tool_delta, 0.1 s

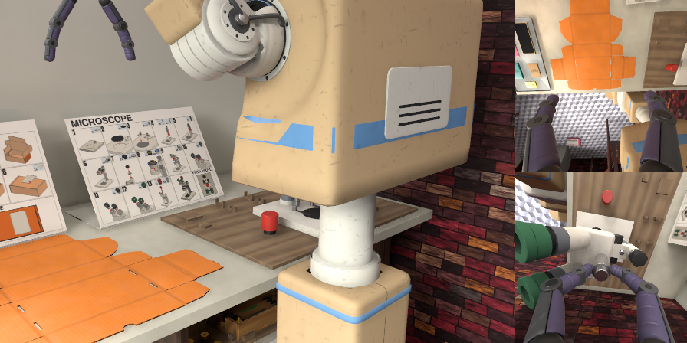R 151 127 1277, 0 100 1, -76 -1 65, 23, tips 0 -20 146, 0 20 146. L -288 13 905, 0 100 0, 72 0 70, 126, tips 0 75 146, 0 -74 147. Base. Camera 452, 0 24 97, 100 -1 0

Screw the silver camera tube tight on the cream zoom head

R501500499500500477506t500496499i500504499 L500500500500500500500 B500500500
